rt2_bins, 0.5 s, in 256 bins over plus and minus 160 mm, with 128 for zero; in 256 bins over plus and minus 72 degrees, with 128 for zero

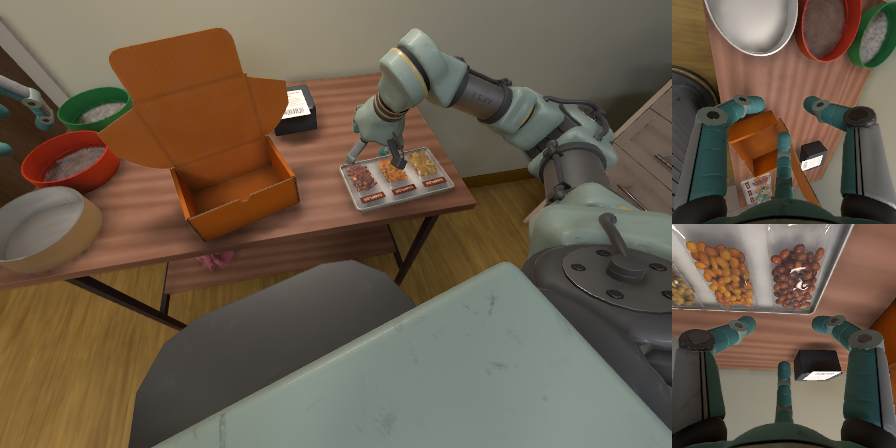R 490 -298 83, 44 -2 -90, 51 83 23, 72, tips 0 -44 147, 38 22 147, -38 22 147. L 578 239 249, 35 -1 -94, 87 39 31, 51, tips 0 34 147, 29 -17 147, -29 -17 146. Base. Camera 89 -31 486, 50 -24 -83, -44 -90 0

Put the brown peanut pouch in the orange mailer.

0 121 131 127 128 132 127 126 128 128 128 128 128 128 128 128 128 128 128 127 128 128 128 162 128 128 128 128 128 128 128 128 128 128 128 128
